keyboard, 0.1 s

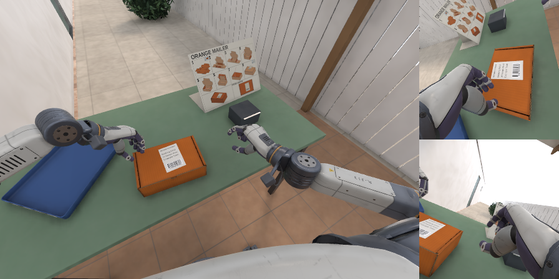R 79 440 363, -57 69 45, -30 -69 66, 22, tips 15 21 124, 15 73 125, 7 44 75, -10 40 65, -22 39 59. L -250 470 329, 13 99 -11, -52 -3 -86, 25, tips 15 -27 124, 21 -67 126, 4 -67 125, -13 -67 121, -28 -69 109. Base. Head -13 50. Camera 1411, 0 77 64, 100 0 0

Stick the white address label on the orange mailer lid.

R> x1 L> a11 r5 s9 q3 z9 thumb 0 1 0 index 0 -1 0 middle 0 -1 0 ring 0 -2 0 little 0 -1 0
